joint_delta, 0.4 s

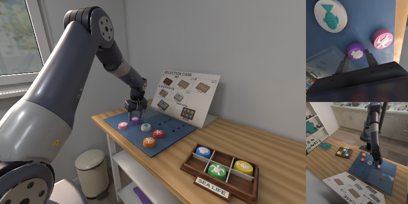R joints -31 51 70 20 48 -61, 535 350 41, 6 33 -94, -99 17 0, 49. Torso joints 499. Base. Camera 142 -275 388, 61 72 -33, 75 -66 -3

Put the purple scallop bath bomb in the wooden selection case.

R541421567484499560494 B500500500
